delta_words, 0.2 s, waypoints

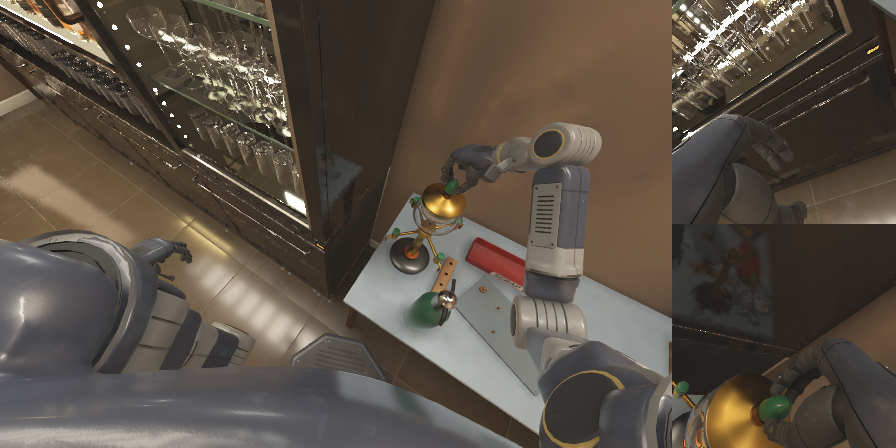R 291 484 396, 0 100 0, -47 0 88, 18, tips 15 26 125, 24 60 125, 6 59 125, -10 43 56, -22 42 51. L -410 611 224, 0 100 0, -39 0 -92, 41, tips 15 -19 124, 24 -75 126, 6 -74 126, -10 -40 66, -21 -39 59. Base. Head 12 60. Camera 936, 0 86 50, 100 0 0

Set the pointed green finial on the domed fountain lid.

R right 0 tipaway 0 close 15t500519495i499492498m500489495r500500500l501499500 L right 0t500500500i500500500r500499500l500500500 B500500500 E501500
